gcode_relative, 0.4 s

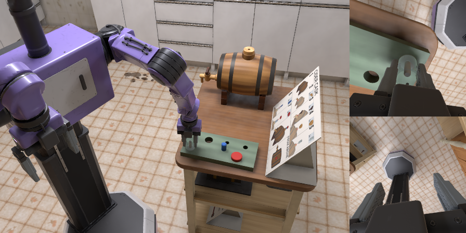R 381 -186 535, 0 0 -100, 0 -100 0, 94. L 290 368 56, 0 0 -100, -84 -55 0, 37. Base. Camera 934 -327 1098, -53 51 -68, 74 67 -7

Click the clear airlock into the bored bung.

T2 G91 G1 X-0.3 Y2.4 Z28.7 A0.0 B0.0 C0.0 S26.6
